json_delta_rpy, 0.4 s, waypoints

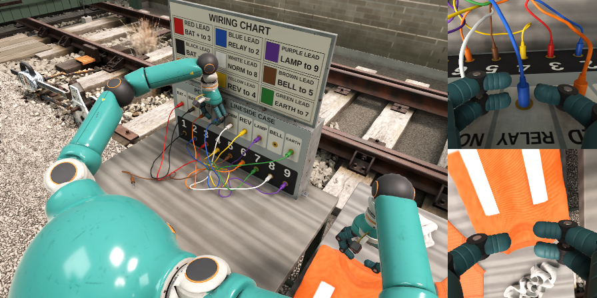R 395 -449 1034, -1 0 -100, 18 98 0, 21, tips 0 -20 129, 12 18 131, -12 19 130. L 616 193 1063, 10 0 -100, 11 99 1, 21, tips 0 20 130, 12 -18 131, -12 -19 131. Base. Camera -148 -446 1705, 63 48 -62, 61 -79 1

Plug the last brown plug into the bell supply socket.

{"right": {"position": {"x": 0.0, "y": -0.2, "z": 0.4}, "thumb": {"thumb_x": 0.0, "thumb_y": -0.4, "thumb_z": 0.6}, "index": {"index_x": 0.0, "index_y": 0.7, "index_z": 0.1}, "middle": {"middle_x": 0.0, "middle_y": 0.5, "middle_z": 0.2}}, "left": {"position": {"x": -65.3, "y": 13.1, "z": 26.8}, "rotation": {"roll": 0.0, "pitch": 1.2, "yaw": -20.8}, "thumb": {"thumb_x": 0.0, "thumb_y": 0.2, "thumb_z": 0.0}, "index": {"index_x": 0.0, "index_y": 0.2, "index_z": 0.1}, "middle": {"middle_x": 0.0, "middle_y": -0.5, "middle_z": 0.5}}, "base": {"forward": 0.1, "left": 0.0, "turn_left": 0.0}}
